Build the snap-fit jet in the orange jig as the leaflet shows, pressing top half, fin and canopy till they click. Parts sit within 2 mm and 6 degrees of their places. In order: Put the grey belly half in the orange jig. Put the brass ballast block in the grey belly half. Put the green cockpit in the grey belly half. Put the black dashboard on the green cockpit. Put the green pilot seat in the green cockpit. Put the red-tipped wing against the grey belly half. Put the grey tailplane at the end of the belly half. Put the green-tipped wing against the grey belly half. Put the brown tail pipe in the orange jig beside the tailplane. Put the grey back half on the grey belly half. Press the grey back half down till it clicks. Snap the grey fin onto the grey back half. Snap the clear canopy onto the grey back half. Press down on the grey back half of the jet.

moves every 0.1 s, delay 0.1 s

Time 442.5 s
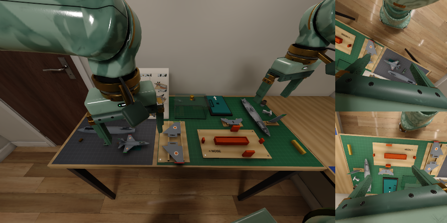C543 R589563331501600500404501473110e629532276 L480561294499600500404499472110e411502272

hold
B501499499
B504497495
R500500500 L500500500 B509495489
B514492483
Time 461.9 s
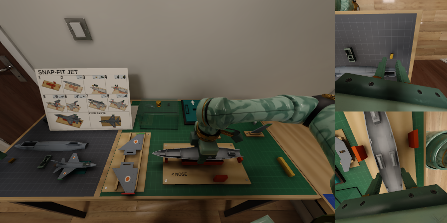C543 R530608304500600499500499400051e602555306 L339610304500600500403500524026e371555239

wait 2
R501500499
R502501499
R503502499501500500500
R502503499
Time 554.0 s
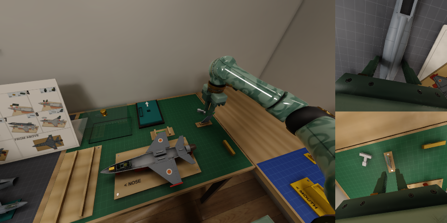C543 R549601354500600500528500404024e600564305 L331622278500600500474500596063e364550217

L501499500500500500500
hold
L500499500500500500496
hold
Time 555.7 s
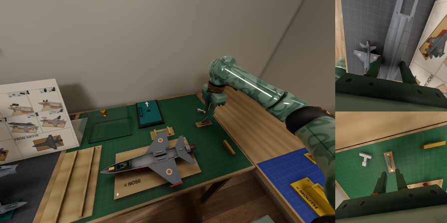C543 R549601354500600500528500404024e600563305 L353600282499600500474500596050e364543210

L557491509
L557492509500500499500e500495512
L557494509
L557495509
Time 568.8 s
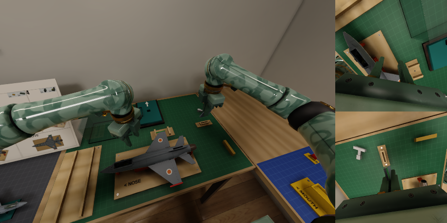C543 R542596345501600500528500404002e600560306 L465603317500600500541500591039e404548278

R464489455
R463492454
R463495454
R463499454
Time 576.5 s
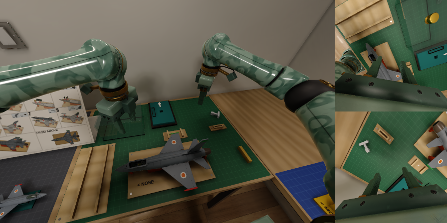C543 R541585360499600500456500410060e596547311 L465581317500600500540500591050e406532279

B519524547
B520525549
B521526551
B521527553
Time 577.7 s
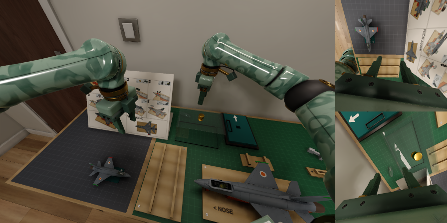C543 R541585360500600500456500410060e596547311 L465581317500600500540500591050e406532279

B506506513
B503503507
hold
hold
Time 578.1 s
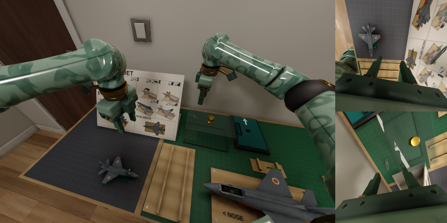C543 R541585360500600500456500410060e593547312 L465581317500600500540500591050e404532278

hold
hold
R501495498499502500500
R503490495498504500500
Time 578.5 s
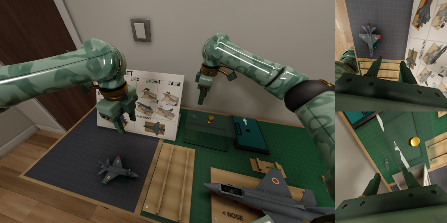C543 R541585360500600500455500410060e593547312 L465581317500600500540500591050e404532278

R506481493498507500500
R507476493497508501500
R507482499499506501500
R505494507501504501500
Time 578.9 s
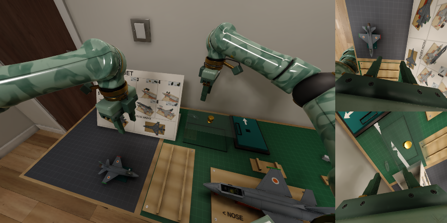C543 R543578358499600497447496415060e595542312 L465581317500600500540500591050e404532278

R503512516505502501500
R502526522508501502500
R500538525509501502500
R497543524508501503500
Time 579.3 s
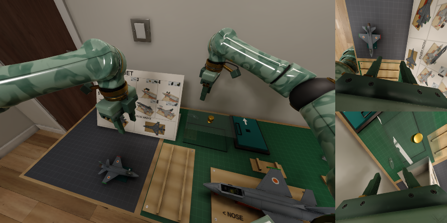C543 R544586366496600506445503417060e595548312 L465581317500600500540500591050e404532278

R492548518503498501500
R488548510498494498500
R487542504496492497500
R488535501496492497500
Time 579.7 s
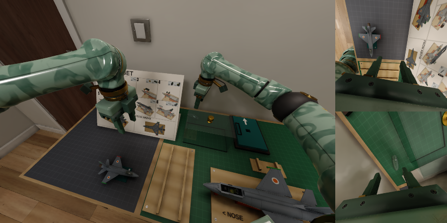C543 R541603371497600505449503414060e590557313 L465581317500600500540500591050e404532278

R492524499497494497500
R495514499498496498500
R497506499499498499500
R499502499
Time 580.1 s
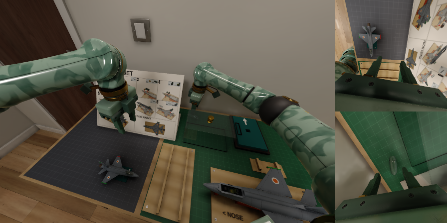C543 R538613371500600500456500410060e583561314 L465581317500600500540500591050e404532278

hold
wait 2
R501503500500500499500
R501507501
R501513502
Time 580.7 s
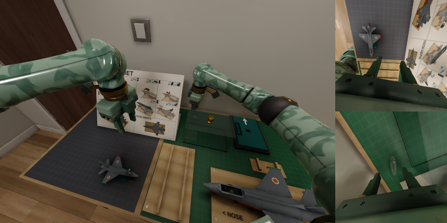C543 R538613371500600500456500410060e583562314 L465581317500600500540500591050e404532278

R502516502
R502517501
R501515500
R500509499
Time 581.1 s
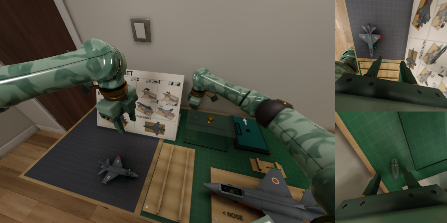C543 R539620372501600500456500410060e581565314 L465581317500600500540500591050e404532278

R499505499
hold
hold
hold
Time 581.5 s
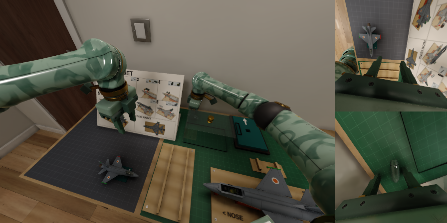C543 R538623372501600500456500410060e581566313 L465581317500600500540500591050e404532278

R501499500500500499460
R501499500500500499460
R500500499500500500460
R500500499500500500489
hold
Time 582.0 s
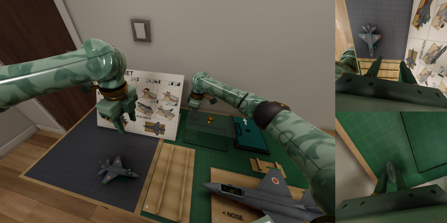C543 R539623372501600500456501410023e581566314 L465581317500600500540500591050e404532278

hold
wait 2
R500495500
R500489500
R500478499
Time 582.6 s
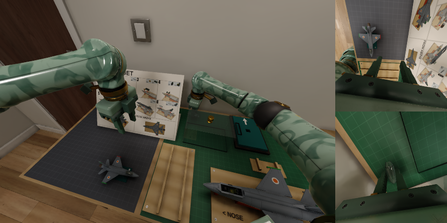C543 R539622372501600500456501410023e581566314 L465581317500600500540500591050e404532278

R500468498
R503457496
R507452493
R515452485500500501500
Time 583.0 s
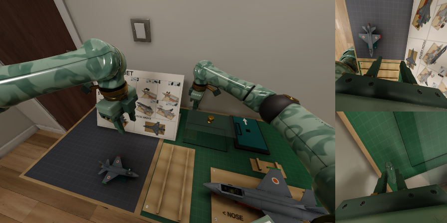C543 R540605371501600501456501410023e585557315 L465581317500600500540500591050e404532278

R522456478
R529462472
R533467468
R535474466
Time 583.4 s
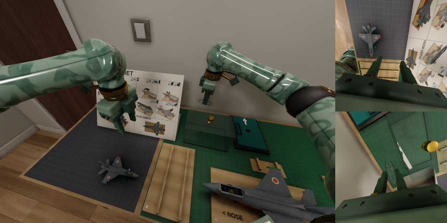C543 R549590362500600502456502410023e596551311 L465581317500600500540500591050e404532278

R535478466
R531484469
R526489474
R519493482
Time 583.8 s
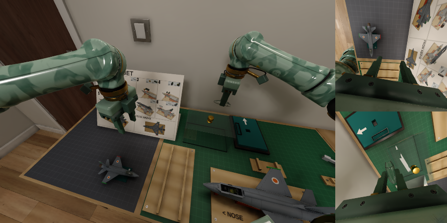C543 R562582349500600501456501410023e611545301 L465581317500600500540500591050e404532278

R513495488
R506497493499500500500
hold
hold
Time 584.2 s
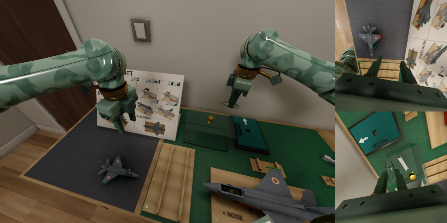C543 R567581345500600500455500410023e616543295 L465581317500600500540500591050e404532278

hold
hold
B499500499
B493499490
B481499472
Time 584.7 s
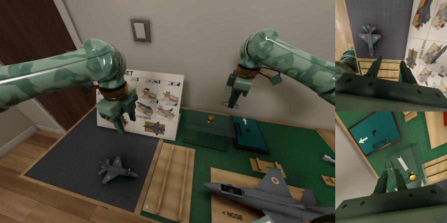C543 R567581344501600500456500410023e617543295 L465581317500600500540500591050e405532278

B469498454
B460498442
B457498438
B460499442
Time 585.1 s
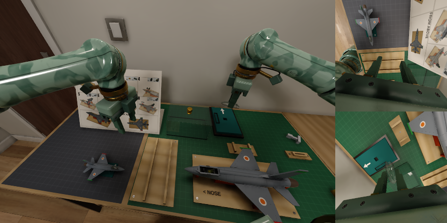C543 R566581345500600500455500410023e613543300 L465581317500600500541500591050e402532278

B469499453
B481499472
hold
hold
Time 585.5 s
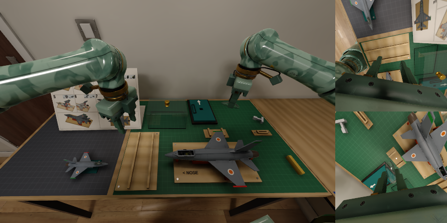C543 R566581345500600500456500410023e616543296 L465580318500600500540500591050e404532279

hold
hold
hold
hold
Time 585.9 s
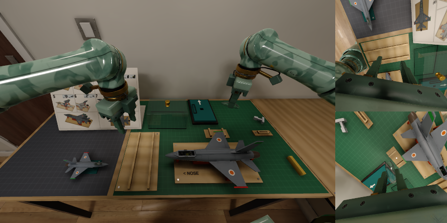C543 R566581345500600500456500410023e616543296 L465581317500600500540500591050e404532279

hold
hold
hold
R495500495
R489501490500499500500
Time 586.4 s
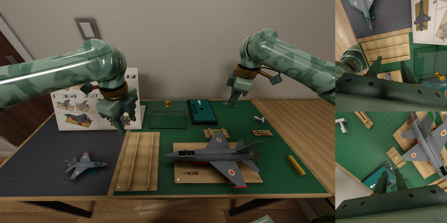C543 R567581345500600500456500410023e616543295 L465581317500600500540500591050e404532278

R484502486500497500500
R480502483500496500500
R473503477500494500500
R467504472500491500500
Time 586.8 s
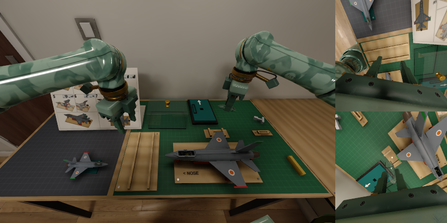C543 R560582340500600500459500409023e616543296 L465581317500600500540500591050e404532278

R463506468500489500500
R462508467499489500500
R461509467499489500500
R461509467500489501500
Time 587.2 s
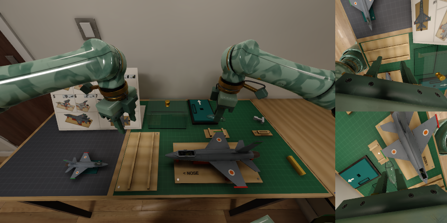C543 R544585326501600500474501404023e609544303 L465581317500600500540500591050e404532278

R461512466500489501500
R462514467500489500500
R464518469499489500500e467515519
R467521472499489500500
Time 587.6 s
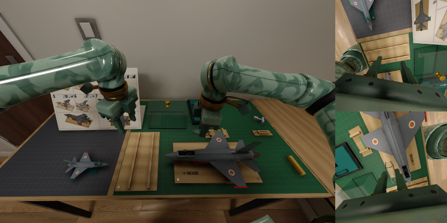C543 R527590312501600501490501401023e596548311 L465581317500600500540500591050e404532278

R476524480500492501500
R484524486500495501500
R493519493
R498513498
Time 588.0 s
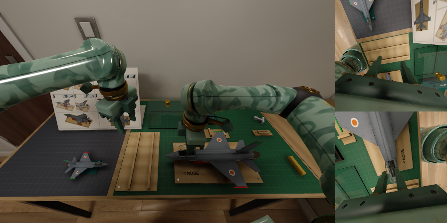C543 R519599305501600500499500400023e589554313 L465580317500600500540500591050e404532278

R500506500
R500502500
hold
hold
hold
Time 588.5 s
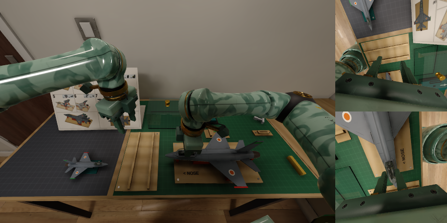C543 R518602305500600500500500400023e589557313 L465580317500600500540500591050e404532278

R500500499
R500501499501500499500
R500502499
R500503499
R500504499
R500504500
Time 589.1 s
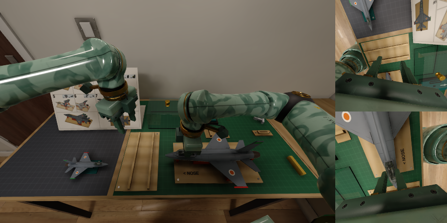C543 R518603304501600501500501400023e589557313 L465580317500600500540500591050e404532278

R500504500
R500504499
R501503499
R501503500
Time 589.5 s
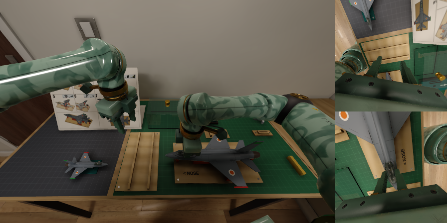C543 R518605304501600501500501400023e589558313 L465580317500600500540500591050e404532278

R500504500
R500505500
R500500500
hold
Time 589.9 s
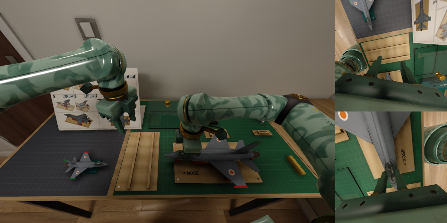C543 R518605305501600501500501400023e589559313 L465580317500600500540500591050e404532279

hold
hold
hold
hold
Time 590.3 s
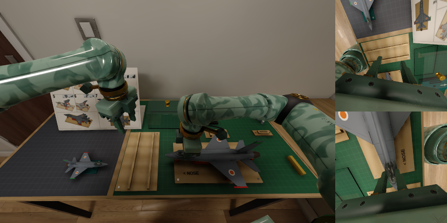C543 R518605304501600501500501400023e589558313 L465580317500600500540500591050e404532278

R500500500500500500510
R500500500501500500508
R500500499
R500496499
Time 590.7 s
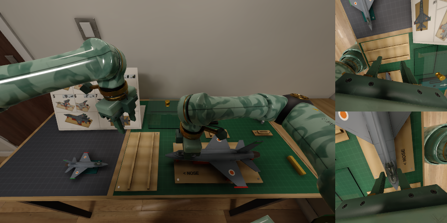C543 R518605305501600501500501400033e589558313 L465580317500600500540500591050e404532278

R500492499
R501484500
R501475499500499500540
R507465499500499500540
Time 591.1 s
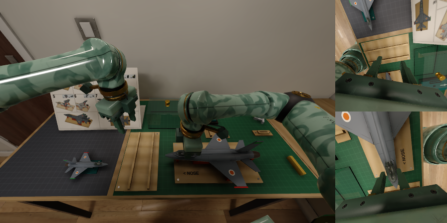C543 R518602304501600502500502400031e589556313 L465580317500600500540500591050e404532278

R517459498499500500540
R529460498499500500516
R538466498
R540475498
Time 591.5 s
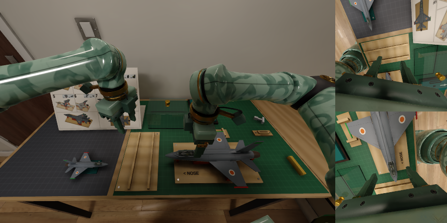C543 R525587304501600501500501400080e595543312 L465580317500600500540500591050e404532278

R537482498
R528489498e526498480
R519494498
R510497499
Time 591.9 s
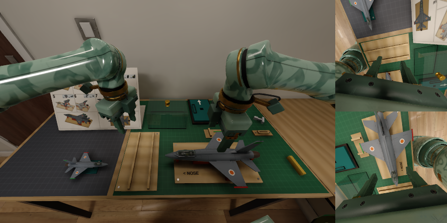C543 R540578303500600501501501400080e611539301 L465580317500600500540500591050e404532278

hold
R501499500
hold
hold
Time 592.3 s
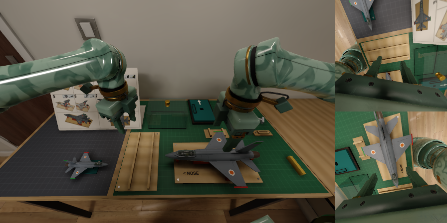C543 R542578303501600501501501400080e612539300 L465581317500600500540500591050e404532278

hold
hold
hold
hold
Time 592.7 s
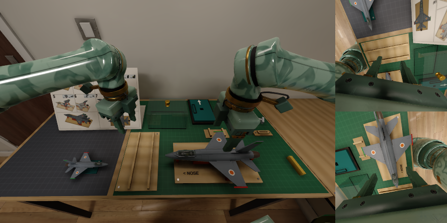C543 R542578303501600501501501400080e612539300 L465581317500600500540500591050e404532278

hold
hold
hold
hold
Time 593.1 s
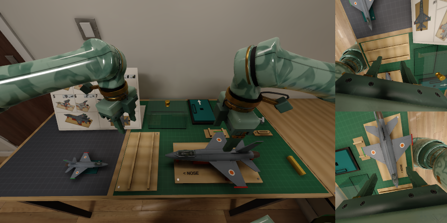C543 R542578303501600501501501400080e612539300 L465581317500600500540500591050e404532278

done
